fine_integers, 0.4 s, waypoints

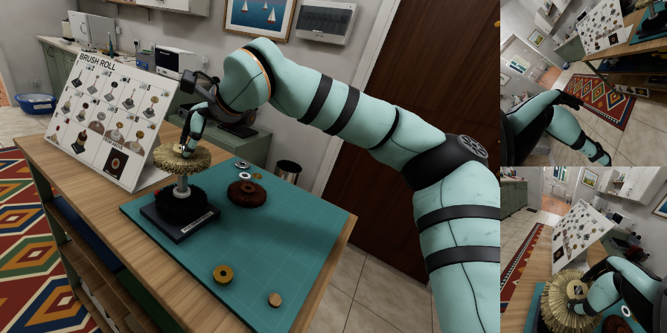R 627 -179 1044, 7 37 -93, 98 -19 0, 22, tips 13 16 104, 13 62 105, 6 38 53. L 343 319 1100, 0 0 -100, -100 0 0, 81, tips 13 10 103, 18 -89 104, 3 -90 105. Base. Head -33 14. Camera 242 -51 1239, 70 -53 -48, -52 -84 17
62739,-17939,104371,-22038,-18245,-4324,2152,1305,1564,10448,1293,6155,10540,558,3797,5302,34292,31885,109972,-22211,22204,-37,8060,1267,1032,10331,1784,-8902,10427,347,-8951,10525,0,0,0,-5788,2393

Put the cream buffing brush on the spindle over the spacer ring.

62741,-18024,99711,-22033,-18237,-4306,611,1518,3666,9944,1503,4126,9993,558,3748,5369,34303,31899,109958,-22213,22205,-37,8060,1267,1032,10331,1784,-8902,10427,347,-8951,10525,-7,-3,0,-5784,2394
